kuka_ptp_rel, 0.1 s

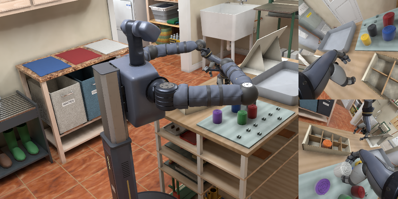R joints 89 37 -87 105 82 -57 13, 524 -35 167, -1 -1 -100, 55 84 -1, 46, tips 15 14 124, 24 76 125, 6 75 125, -10 42 56, -22 42 51. L joints 83 39 -79 71 86 -57 -5, 686 197 146, -1 0 -100, -81 58 0, 55, tips 15 -12 124, 24 -81 126, 6 -81 125, -10 -40 66, -21 -39 59. Torso joints 673. Base. Camera -542 -1297 973, 39 80 -45, 87 -48 -9

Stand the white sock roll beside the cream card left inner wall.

R: PTP_REL {A1 0.63, A2 -4.18, A3 -0.98, A4 -4.12, A5 -0.43, A6 0.33, A7 1.64}
R: GRIP(31.4)
L: PTP_REL {A1 0.26, A2 -1.92, A3 0.55, A4 -4.52, A5 0.97, A6 -0.23, A7 -2.84}
L: GRIP(55.0)
